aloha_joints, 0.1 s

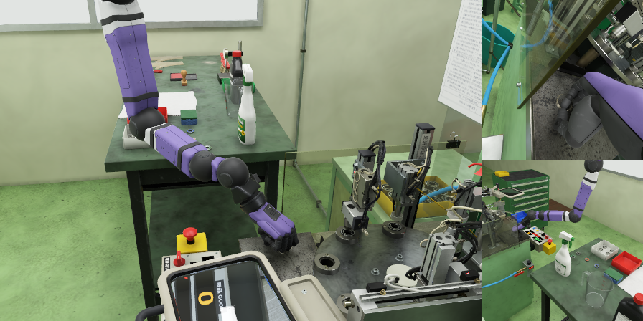R joints -36 6 84 -20 -51 0, 367 363 1, 2 4 -100, 57 82 4, 0, tips 17 39 103, 20 53 103, 7 33 80, -8 29 73, -17 31 64. Torso joints 400. Base. Camera 1147 146 668, -88 13 -46, 15 99 1
[-0.621, 0.105, 1.467, -0.344, -0.883, 0.002, 0.00, 0.017, 0.039, 0.103, 0.020, 0.053, 0.103, 0.007, 0.033, 0.080, -0.008, 0.029, 0.073, -0.017, 0.031, 0.064, 0.400, 0.000, 0.000, 0.000]

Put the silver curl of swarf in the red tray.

[-0.620, 0.100, 1.478, -0.348, -0.890, 0.006, 0.00, 0.018, 0.041, 0.102, 0.020, 0.050, 0.100, 0.007, 0.032, 0.076, -0.008, 0.028, 0.069, -0.016, 0.031, 0.061, 0.400, 0.000, 0.000, 0.000]
